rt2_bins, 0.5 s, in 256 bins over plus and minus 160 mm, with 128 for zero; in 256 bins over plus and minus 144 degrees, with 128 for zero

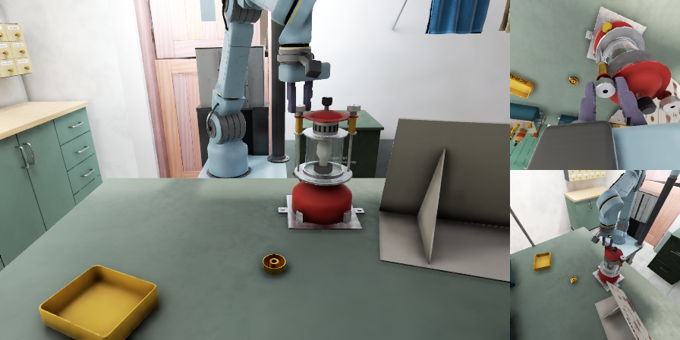R 485 216 257, 1 0 -100, -51 86 0, 27. Base. Camera 1184 180 405, -92 -7 -39, -6 100 -3

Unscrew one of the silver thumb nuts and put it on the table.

0 132 136 128 128 128 174 196 128 128 128
